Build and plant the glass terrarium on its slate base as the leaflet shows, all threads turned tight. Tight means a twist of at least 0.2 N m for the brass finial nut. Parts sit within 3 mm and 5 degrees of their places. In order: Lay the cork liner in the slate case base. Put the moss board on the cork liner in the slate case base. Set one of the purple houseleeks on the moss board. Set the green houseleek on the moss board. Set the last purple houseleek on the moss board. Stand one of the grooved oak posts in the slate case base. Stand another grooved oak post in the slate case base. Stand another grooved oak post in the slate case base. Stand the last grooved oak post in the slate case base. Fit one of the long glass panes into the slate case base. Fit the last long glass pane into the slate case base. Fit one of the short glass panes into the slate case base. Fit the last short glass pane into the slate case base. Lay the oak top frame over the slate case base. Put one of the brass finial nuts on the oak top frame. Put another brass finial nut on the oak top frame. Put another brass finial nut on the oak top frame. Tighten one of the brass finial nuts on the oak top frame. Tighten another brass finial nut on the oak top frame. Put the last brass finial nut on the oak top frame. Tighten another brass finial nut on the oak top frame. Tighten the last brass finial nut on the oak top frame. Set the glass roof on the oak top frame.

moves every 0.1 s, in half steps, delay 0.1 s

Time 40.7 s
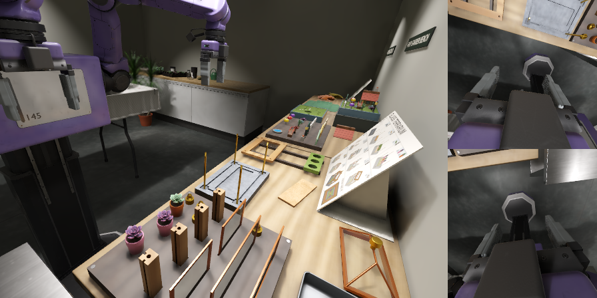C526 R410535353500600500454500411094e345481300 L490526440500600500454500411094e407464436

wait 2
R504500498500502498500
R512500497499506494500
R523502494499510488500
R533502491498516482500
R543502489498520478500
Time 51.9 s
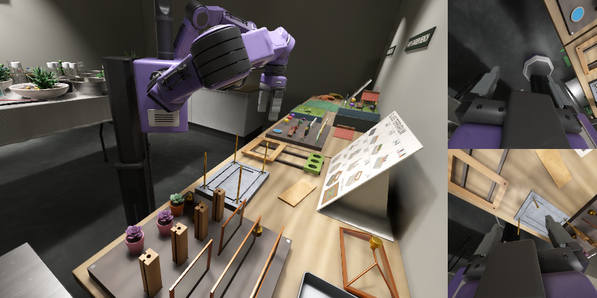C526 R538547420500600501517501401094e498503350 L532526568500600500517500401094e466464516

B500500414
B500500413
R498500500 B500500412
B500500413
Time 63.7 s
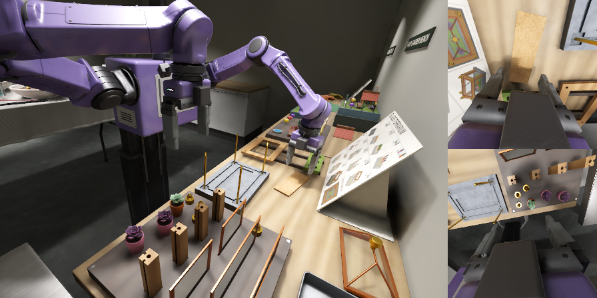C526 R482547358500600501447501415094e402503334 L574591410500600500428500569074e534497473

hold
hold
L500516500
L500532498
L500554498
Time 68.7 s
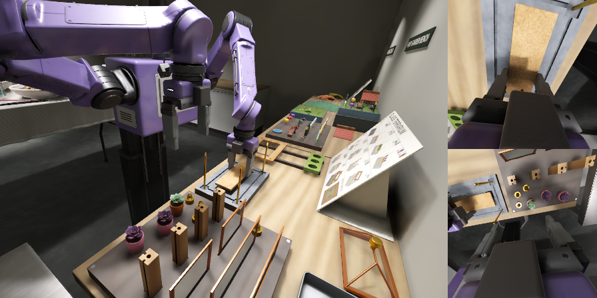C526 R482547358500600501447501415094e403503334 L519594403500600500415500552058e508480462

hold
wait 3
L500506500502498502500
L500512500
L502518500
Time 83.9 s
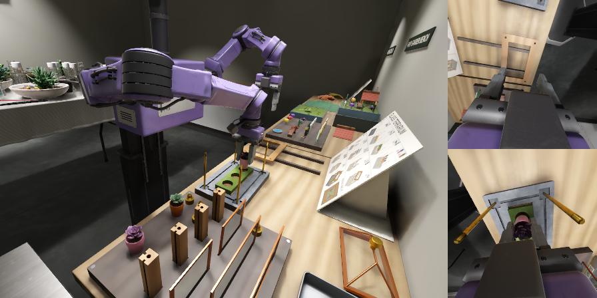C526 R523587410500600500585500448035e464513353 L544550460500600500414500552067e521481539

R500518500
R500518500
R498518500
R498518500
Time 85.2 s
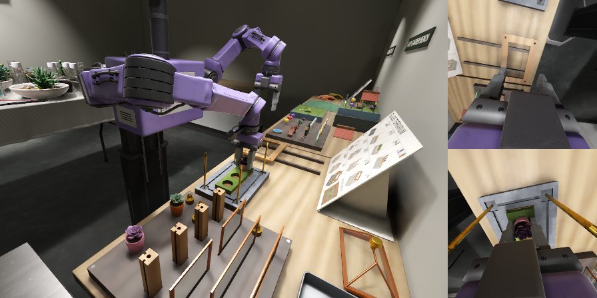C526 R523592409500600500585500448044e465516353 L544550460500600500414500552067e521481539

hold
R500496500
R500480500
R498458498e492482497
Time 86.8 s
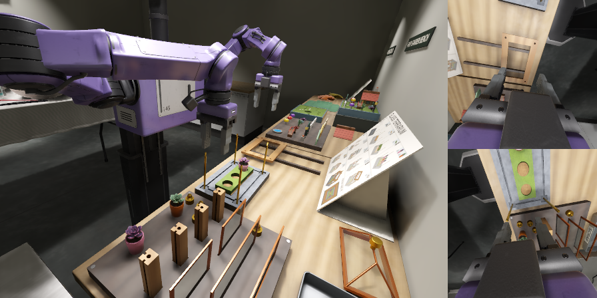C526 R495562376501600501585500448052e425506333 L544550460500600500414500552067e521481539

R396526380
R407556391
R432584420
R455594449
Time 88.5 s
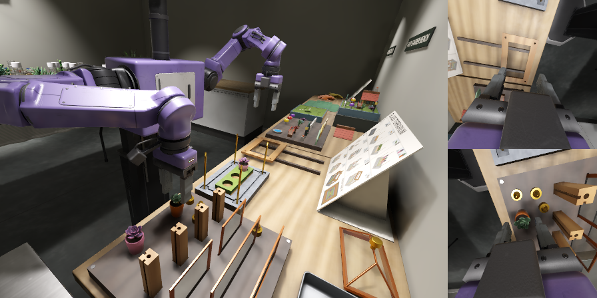C526 R475585353500600500586500449052e394523331 L544550460500600500414500552067e521481539

R500546500
R500526500
R500514500500500500497
R500506500500500500496
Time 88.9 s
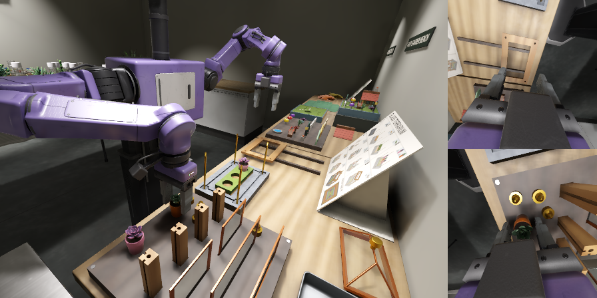C526 R475592353500600500586500449052e395525330 L544550459500600500414500552067e521481539

hold
R500502500500500500497
R500500500
R500500500500500500497
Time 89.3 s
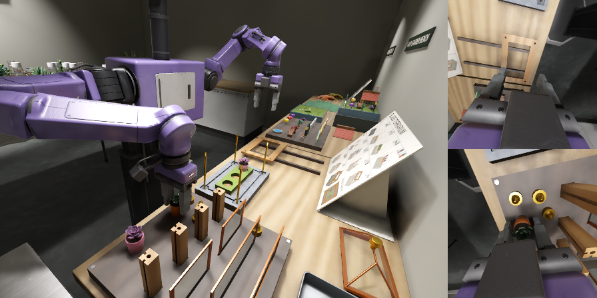C526 R475593353500600500586500449045e395525330 L544550459500600500414500552067e521481539

hold
R500498500500500500497
hold
R500500500500500500497
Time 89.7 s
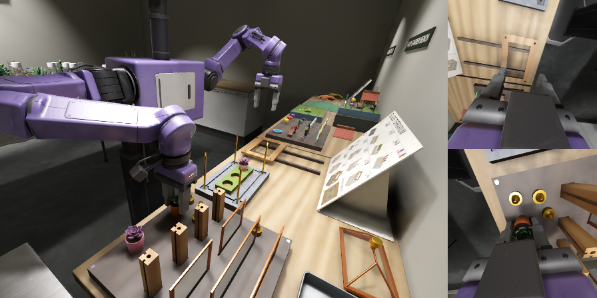C526 R475593353500600500586500449039e395525330 L544550460500600500414500552067e521481539

R500500500
hold
R500498500
R500482500
R504462504
R522434518
R546416539e557464494
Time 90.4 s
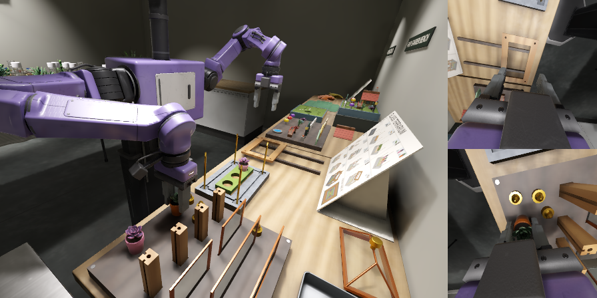C526 R475591353500600500586500449038e395524330 L544550459500600500414500552067e521481539

R578424563e601454493
R602446583e631452496
R616470599e654454506
R619486609e663458521
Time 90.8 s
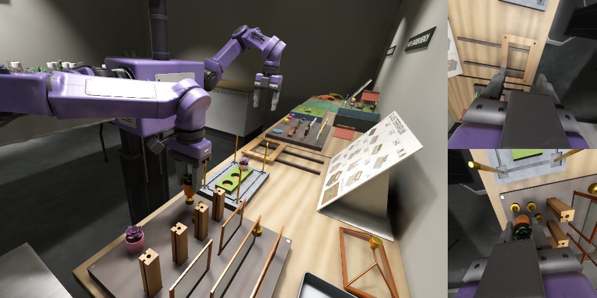C526 R485579360500600500586500449038e407518329 L544550459500600500414500552067e521482539

R612492619e659464535
R605494624e652470548
R597498629e642474560
R585508628e630488564
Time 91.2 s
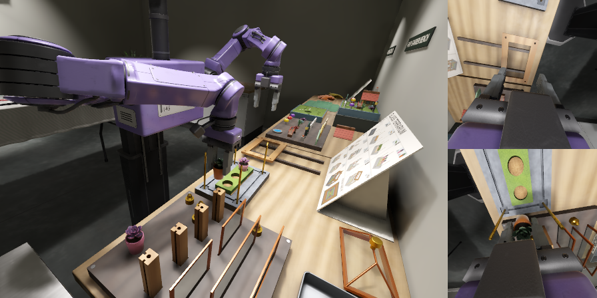C526 R503577378499600500586501449038e433512334 L544550459500600500414500552067e521481539

R565532606
R544554575
R524558541
R510548517
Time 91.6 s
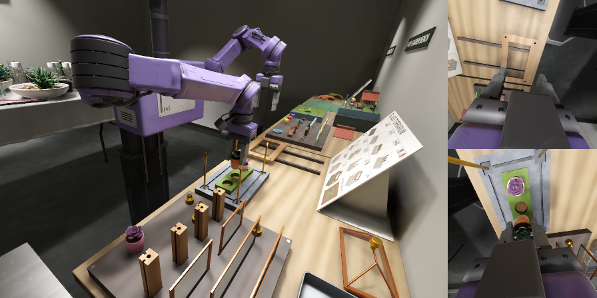C526 R515580395499600500586501449038e451511343 L544550460500600500414500552067e521481539

R504530504
R500518500500502498500
hold
hold
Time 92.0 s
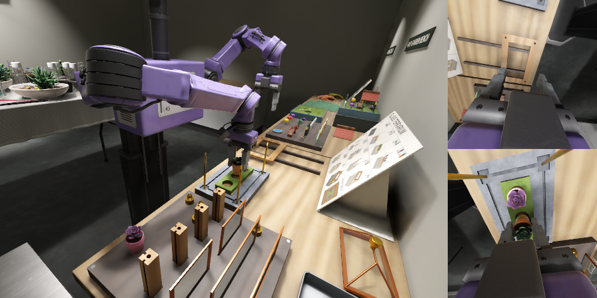C526 R516586398500600500586500448038e454513344 L544550459500600500414500552067e521481539

hold
hold
R500504500
R498510500
R498516500
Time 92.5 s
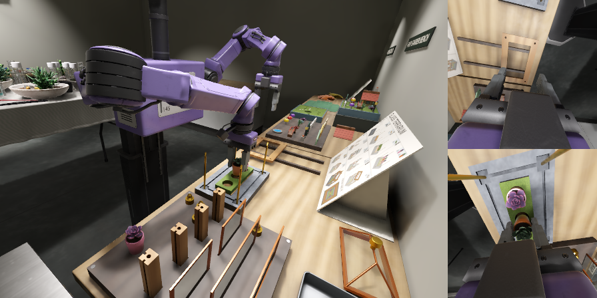C526 R516587398500600500585500448038e454514344 L544550459500600500414500552067e521481539

R498520500e500516496
R500520500
R500518500
R500516500
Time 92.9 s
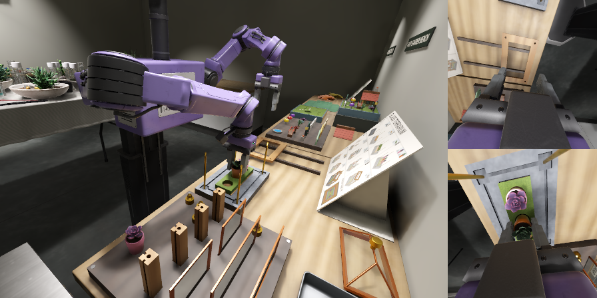C526 R516590398500600500585500448038e454515344 L544550460500600500414500552067e521481539

R500516500
hold
hold
hold
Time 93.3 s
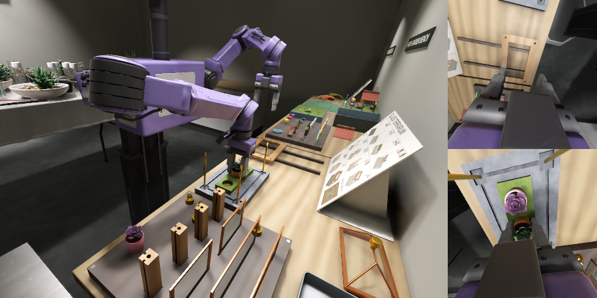C526 R516593398500600500585500448038e455517344 L544550460500600500414500552067e521481539

hold
R500500500500500500508
hold
hold
hold
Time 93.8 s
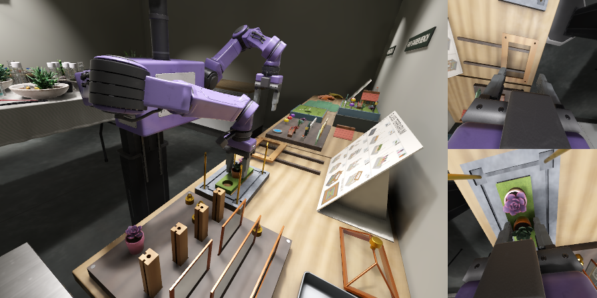C526 R516593398500600500585500448046e455517344 L544550460500600500414500552067e521481539

R500496500
R498480500
R498456498
R493418489e477460493
R485390474e459450486
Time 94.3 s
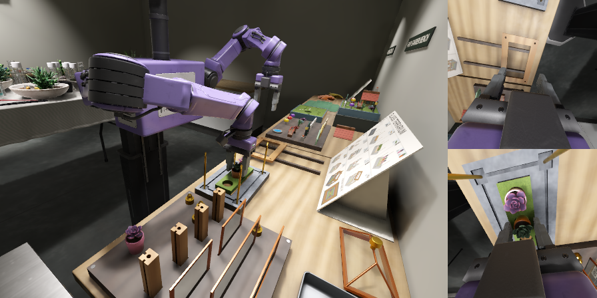C526 R516590397500600500585500448046e454515344 L544550459500600500414500552067e521481539

R462398440e427460466
R440424403500500500506e399478451
R419462375e372502440
R408484361e356518440
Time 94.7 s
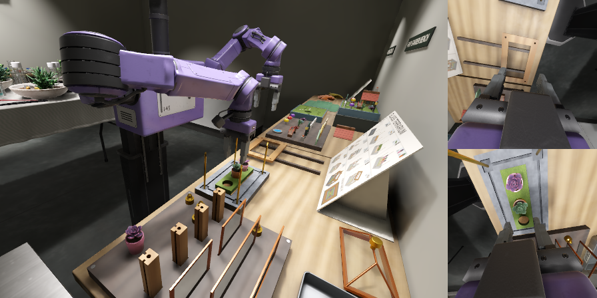C526 R512575390501600500585499448052e445509340 L544550460500600500414500552067e521481539

R399498358e347532449
R394502362
R390504365
R388504367
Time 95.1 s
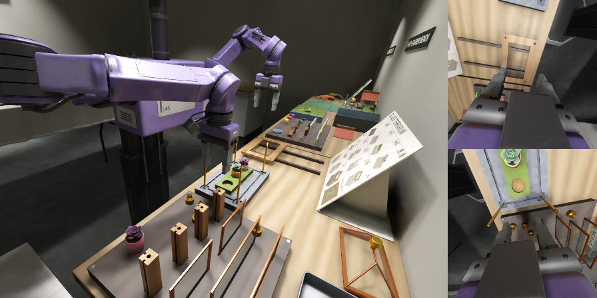C526 R497573369501600501585499448052e421513331 L544550459500600500414500552067e521481539

R387504369
R385504369
R385504369
R387506373
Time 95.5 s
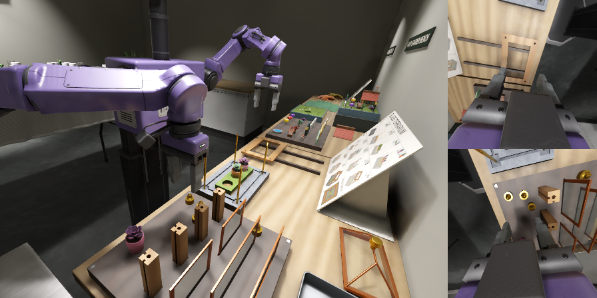C526 R480573348501600501585499448052e397520330 L544550459500600500414500552067e521481539

R400514387
R417524407
R444532438
R469534467
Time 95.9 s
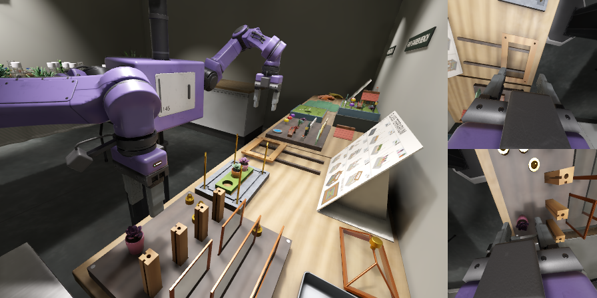C526 R463575330501600501585499448052e380528336 L544550459500600500414500552067e521481539

R487528487
R496518496
hold
hold
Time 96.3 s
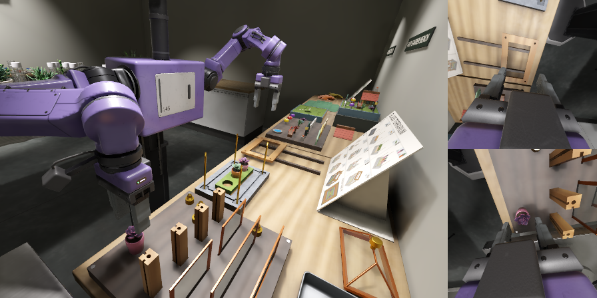C526 R460579325500600500585500448052e377530337 L544550459500600500414500552067e521481539

hold
R500500500
hold
R500500500500498500500
hold
R500500500
hold
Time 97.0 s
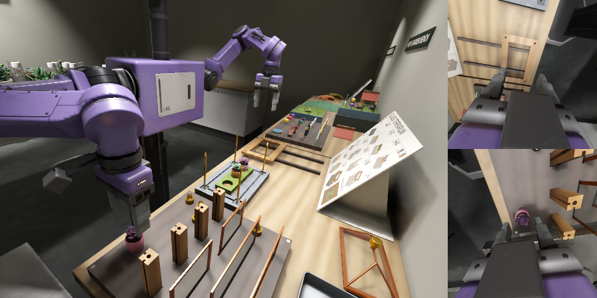C526 R460580325500600500586500448052e377530337 L544550460500600500414500552067e521481539

R500508500
R500524500
R498544500
R498562500
R500562500
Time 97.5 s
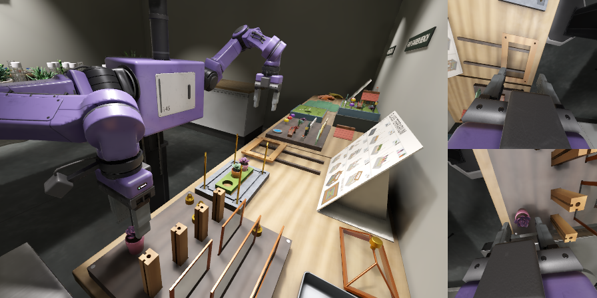C526 R460583325500600500586500448052e376531337 L544550460500600500414500552067e521481539

R500552500
R500534500
R500520500
R500510500500500500497
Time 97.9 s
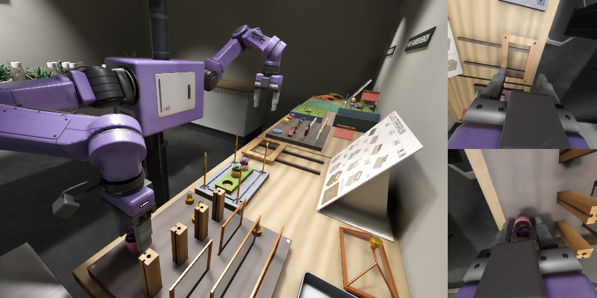C526 R459591325500600500586500448052e376531337 L544550459500600500414500552067e521481539

R500504500
R500502500500500500497
R500500500
R500500500500500500497
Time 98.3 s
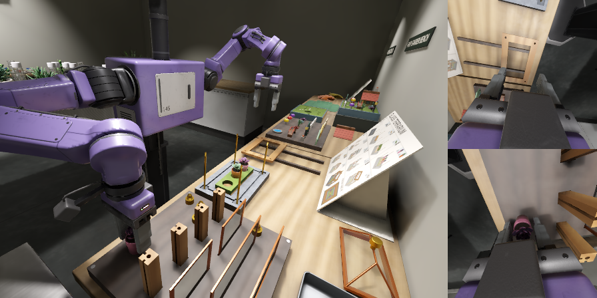C526 R459593325500600500586500448046e377531337 L544550459500600500414500552067e521481539

hold
R500498500500500500497
hold
R500500500500500500497
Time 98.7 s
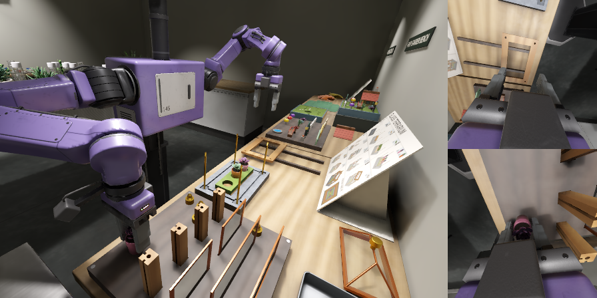C526 R459593325500600500586500448040e377531337 L544550460500600500414500552067e521481539

hold
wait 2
R500490502
R500472502
R510446515
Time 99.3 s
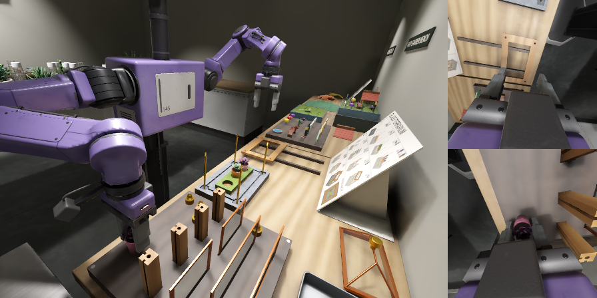C526 R459592325500600500586500448039e377531337 L544550459500600500414500552067e521481539

R530420537
R555416568
R578436597
R594462617e603454463
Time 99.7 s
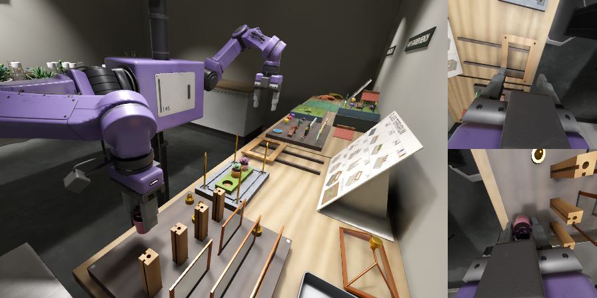C526 R464581331501600500586500448039e379529336 L544550459500600500414500552067e521481539

R601482626e618448466
R605490630e632454472
R605494630
R605494632
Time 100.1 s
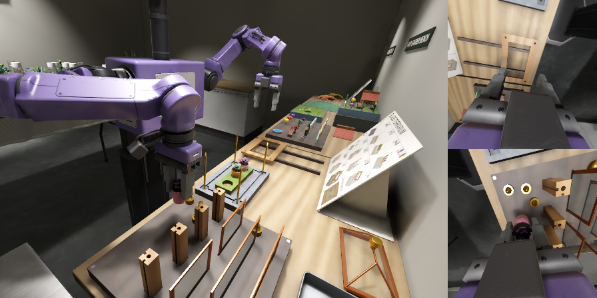C526 R480577350500600500586500448039e396521330 L544550459500600500414500552067e521481539

R607494632
R607496632e658458523
R607500630e657466537
R592518616e640486541
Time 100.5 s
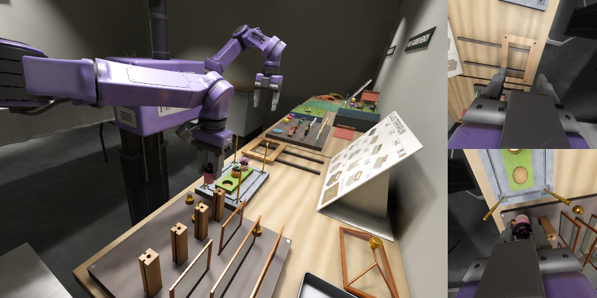C526 R497576371499600500586500448039e420513331 L544550459500600500414500552067e521481539

R573546590e611506536
R546558559e574522524
R525556531
R511540511
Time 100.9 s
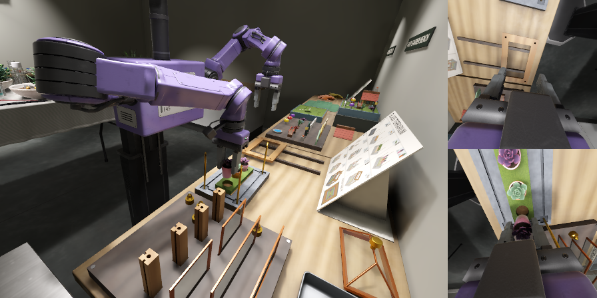C526 R508583385499600500586500448039e440512336 L544550460500600500414500552067e521481539

R504524502
R500514500
hold
hold
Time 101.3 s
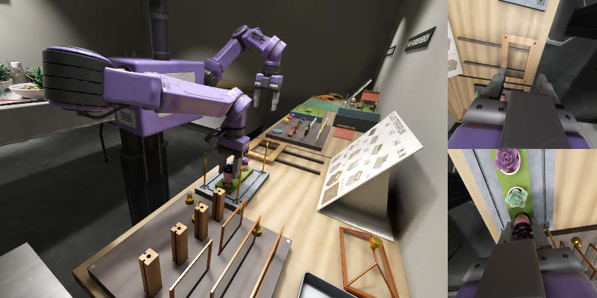C526 R509587386500600500586500448039e443514337 L544550459500600500414500552067e521481539

hold
hold
R500504500
R500510500
R500516500
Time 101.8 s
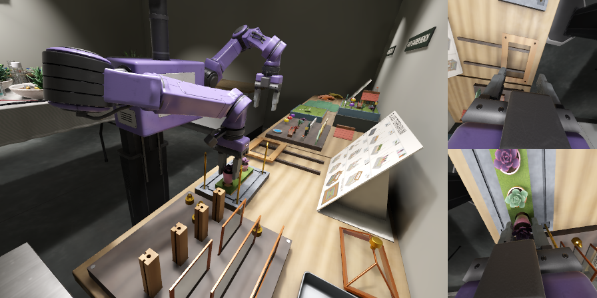C526 R509587386500600500586500448039e442515337 L544550459500600500414500552067e521481539

R500518500
R500518500
R500518500
R500518500
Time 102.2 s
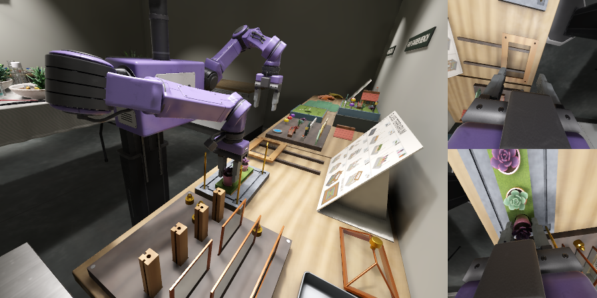C526 R509590386500600500586500448039e443516337 L544550459500600500414500552067e521481539

R500516500
R500512500
hold
hold
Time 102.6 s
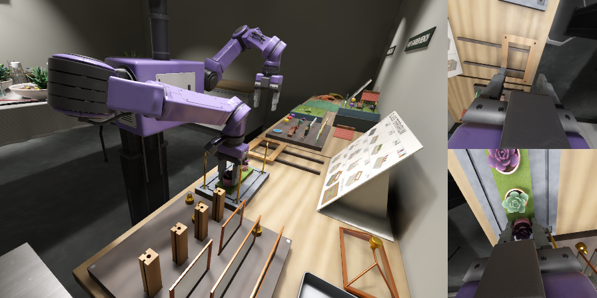C526 R509593386500600500586500448039e443517337 L544550460500600500414500552067e521481539

hold
R498500500500500500507
hold
R500500500
R500500500
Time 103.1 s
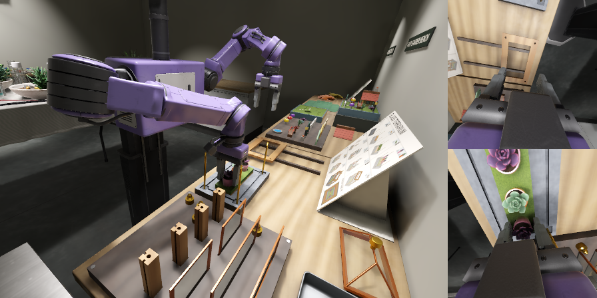C526 R509593386500600500586500448046e443517337 L544550460500600500414500552067e521481539

R500490500
R500472500
R498436496500516500500e488468501
R495398491500544500500e475442503
R483380470500580500500e454428501
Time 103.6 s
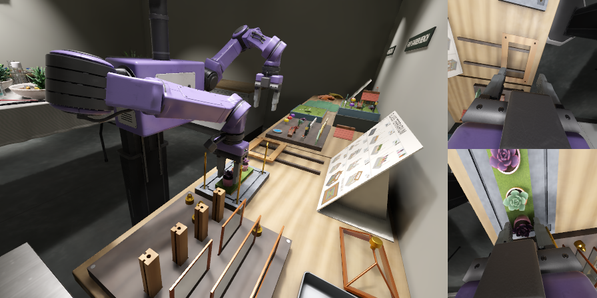C526 R509589385500600500585500447046e443515337 L544550459500600500414500552067e521481539

R468392440500612502500e428428494
R460418403500630502492e409448486
R464442371502632502500
R476470353500632500500
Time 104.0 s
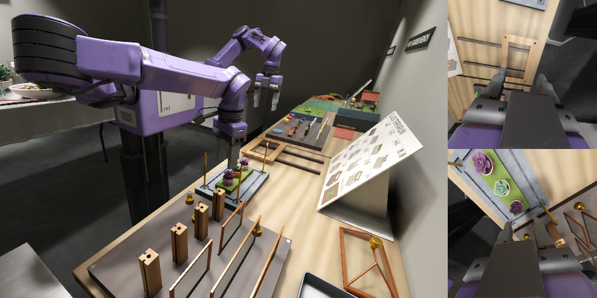C526 R505572378500600500549500413040e433505336 L544550460500600500414500552067e521481539

R488498352500634500500e437494489
R495532377500626502500e465504492
R499566417500606502500e489516493
R499578456500576502500e503520492
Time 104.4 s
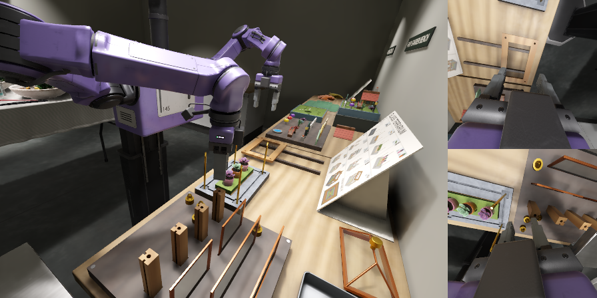C526 R502570356500600500479500402038e422503334 L544550459500600500414500552067e521481539

R500568482
R499546494
R500526498
R500514500
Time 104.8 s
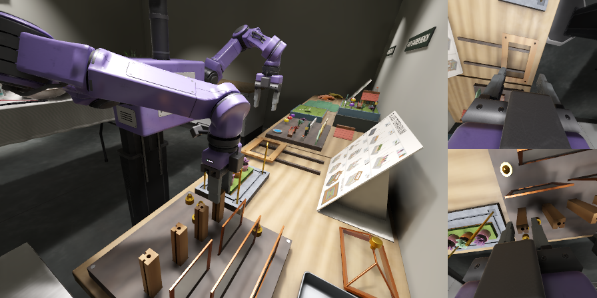C526 R502580350500600500449500414038e422506333 L544550459500600500414500552067e521481539

R500506500
hold
hold
hold
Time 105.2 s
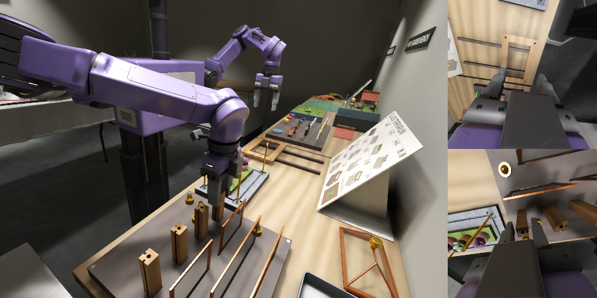C526 R502582350500600500449500414038e423506333 L544550460500600500414500552067e521481539

R500500500500500500462
hold
hold
hold
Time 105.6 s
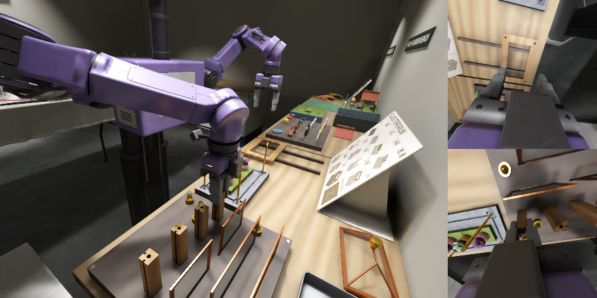C526 R502582350500600500449500414021e423506333 L544550460500600500414500552067e521481539

R500494500
R500468500
R500436500
R500404500
R500384502e484460514
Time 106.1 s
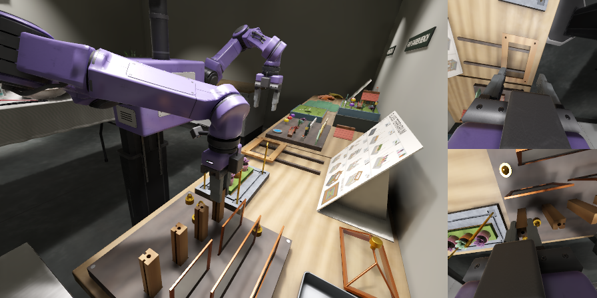C526 R502579350500600500449500414021e422505333 L544550459500600500414500552067e521481539

R505366511e494452521
R516354524e505444529
R533358552e532432542
R552374582e557430552
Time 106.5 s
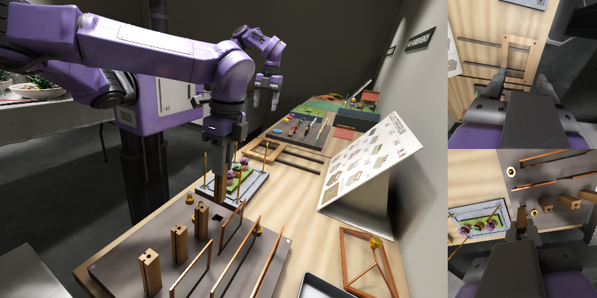C526 R503559351500600500448500414021e420497336 L544550459500600500414500552067e521481539

R571406610e580434563
R583434628e595444571
R590458636e604456578
R592468641e605468586
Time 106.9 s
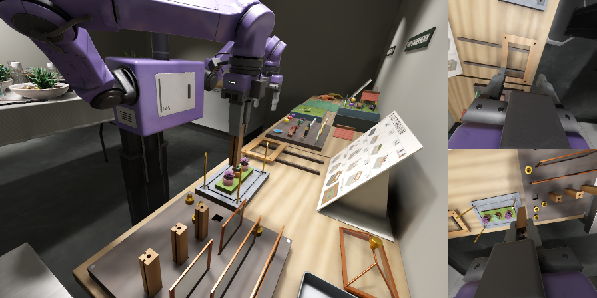C526 R512542366499600500448500414021e431487345 L544550460500600500414500552067e521481539

R593474643e607478592
R593476645e606488600
R593478645e603496608
R590486640e596506613
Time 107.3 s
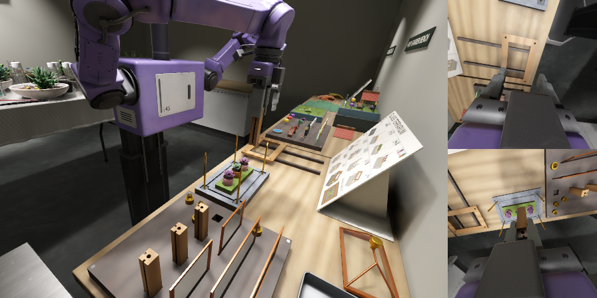C526 R527537388499600500448499414021e448482360 L544550459500600500414500552067e521481539

R576514619e583518593
R557542589e563526567
R535554552e541526533
R518550522
